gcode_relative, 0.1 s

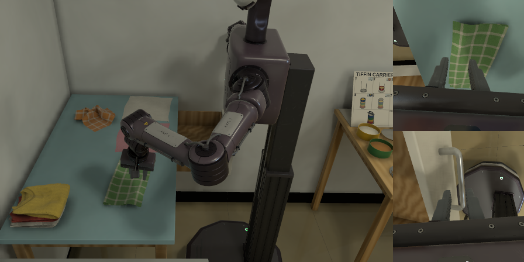R 27 -340 823, 33 2 -94, -94 -7 -33, 24. L 428 231 1003, 9 -26 -96, 100 0 9, 33. Base. Camera 218 1179 1868, 1 -82 -57, -100 -4 4

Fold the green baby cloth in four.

T1 G91 G1 X2.9 Y0.7 Z12.8 A0.0 B2.2 C0.0 S23.7
T2 G91 G1 X0.5 Y-0.2 Z-0.2
